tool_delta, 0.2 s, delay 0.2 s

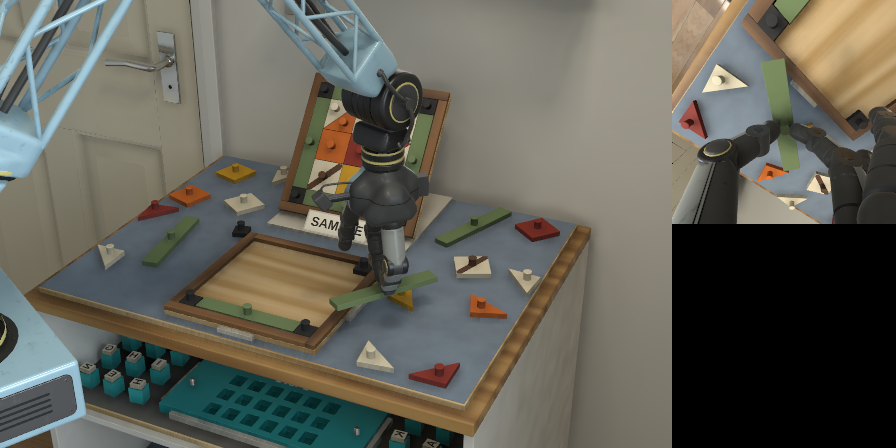R 55 774 1310, 1 100 0, -26 0 97, 10, tips 0 -17 176, 30 108 169, 0 17 178, -30 108 169. Base. Camera 864, -1 47 88, 100 2 0

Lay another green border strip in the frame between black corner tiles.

R552548505499501438490t500503499i500501499m500495498r500501500
